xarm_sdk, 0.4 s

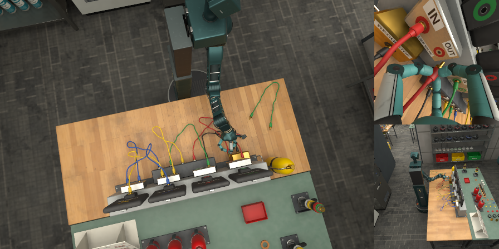R 58 -606 169, -13 -86 -50, -86 -15 48, 15, tips 0 -17 136, 11 6 135, -15 9 136. Base. Camera -199 -563 1482, 3 14 -99, 98 -22 0
arm.set_servo_cartesian([57.9, -606.0, 169.4, 135.7, -46.1, -45.3])
arm.set_gripper_position(86)
arm.move_thumb(0.0, -17.4, 136.1)
arm.move_index(10.7, 6.2, 135.0)
arm.move_middle(-15.3, 8.8, 135.9)
base.move(0.0, 0.0, 0.0)

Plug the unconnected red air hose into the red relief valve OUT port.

arm.set_servo_cartesian([65.8, -623.3, 148.3, 139.3, -48.4, -41.5])
arm.set_gripper_position(0)
arm.move_thumb(0.0, -8.4, 129.1)
arm.move_index(10.7, 6.2, 136.0)
arm.move_middle(-4.3, -2.2, 124.9)
base.move(0.1, 0.0, 0.0)
